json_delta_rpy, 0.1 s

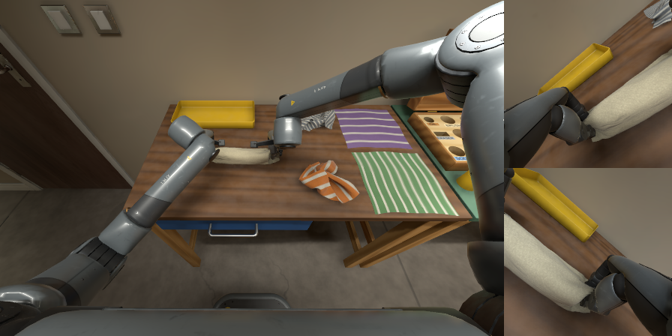R 613 -76 879, 1 -1 -100, 100 1 1, 0, tips 15 37 124, 24 50 125, 6 51 125, -13 47 121. L 616 158 878, 0 0 -100, -100 0 0, 0, tips 15 -39 124, 24 -51 125, 6 -47 125, -13 -48 121. Base. Head 0 52. Camera 125 0 1416, 62 0 -79, 0 -100 0

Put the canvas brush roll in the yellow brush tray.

{"right": {"position": {"x": -0.1, "y": 0.0, "z": 3.2}}, "left": {"position": {"x": 0.0, "y": 0.1, "z": 3.2}}}
